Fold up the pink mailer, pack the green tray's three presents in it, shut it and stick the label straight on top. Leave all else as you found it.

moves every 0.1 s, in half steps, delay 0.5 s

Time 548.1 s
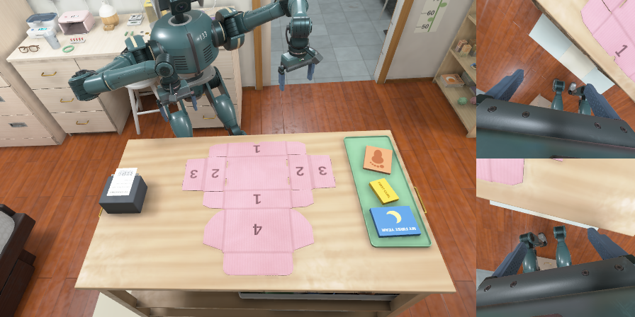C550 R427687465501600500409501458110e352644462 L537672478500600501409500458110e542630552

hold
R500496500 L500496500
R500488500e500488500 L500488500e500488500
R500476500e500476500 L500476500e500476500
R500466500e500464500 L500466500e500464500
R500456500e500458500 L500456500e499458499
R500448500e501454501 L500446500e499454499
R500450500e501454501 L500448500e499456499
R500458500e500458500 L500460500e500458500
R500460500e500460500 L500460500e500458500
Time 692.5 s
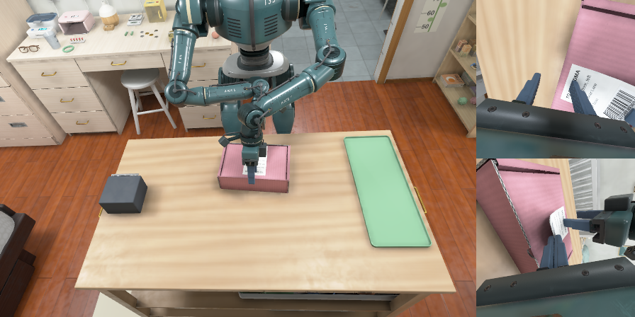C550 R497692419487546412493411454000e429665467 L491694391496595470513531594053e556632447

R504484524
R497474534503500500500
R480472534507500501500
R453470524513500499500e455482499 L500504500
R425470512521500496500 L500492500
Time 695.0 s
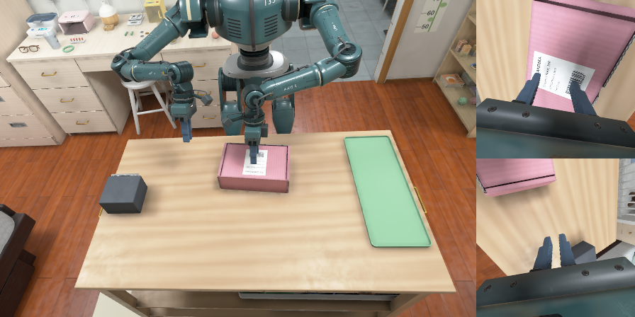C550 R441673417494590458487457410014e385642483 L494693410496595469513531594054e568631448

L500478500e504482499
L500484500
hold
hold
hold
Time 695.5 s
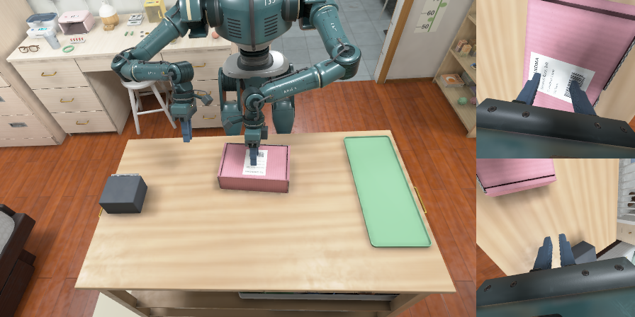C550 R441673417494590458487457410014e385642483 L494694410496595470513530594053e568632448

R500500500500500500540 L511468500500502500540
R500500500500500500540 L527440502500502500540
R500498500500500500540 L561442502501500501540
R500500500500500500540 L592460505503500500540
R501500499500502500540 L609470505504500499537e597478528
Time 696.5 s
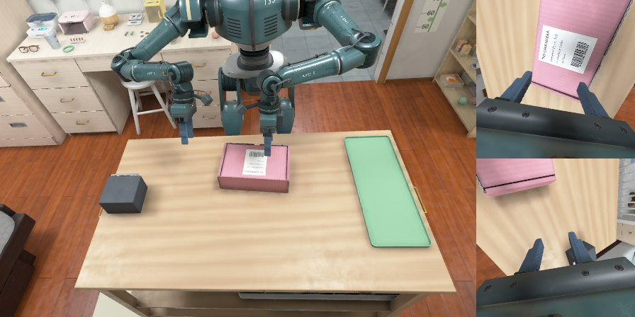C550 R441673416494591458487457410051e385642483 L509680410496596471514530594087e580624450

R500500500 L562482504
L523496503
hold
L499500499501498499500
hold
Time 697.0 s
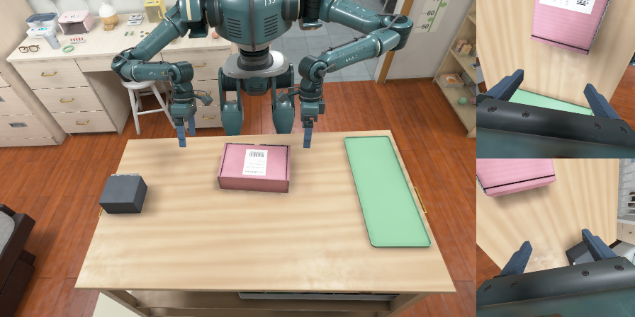C550 R441673416494591458487458410096e385642483 L538672412495596474514526595110e605619462

hold
hold
hold
hold
hold
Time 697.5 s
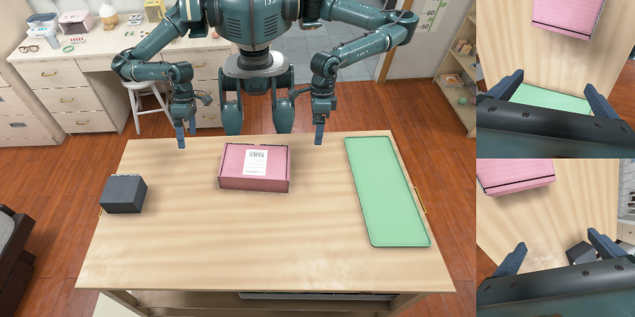C550 R441673416494591458487458410110e385642483 L544670413496597475514526596110e610618466

hold
hold
hold
hold
hold
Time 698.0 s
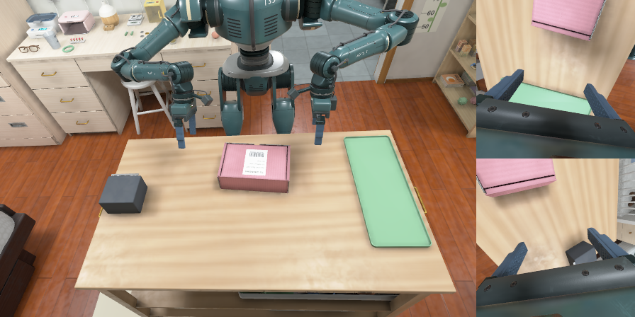C550 R441673416494591458487458410110e385642483 L544670412496597475514526596110e610618466

hold
hold
hold
hold
hold
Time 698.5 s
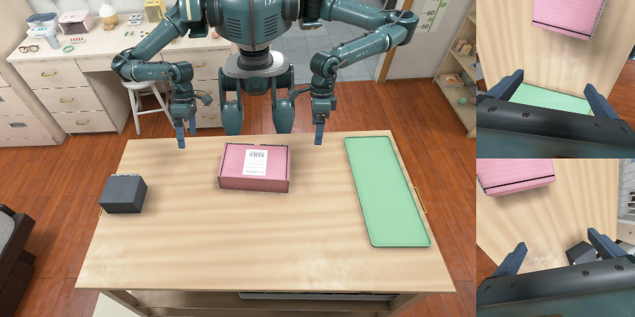C550 R441673416494591458487458410110e385642483 L544670412496597475514526596110e610618466

done
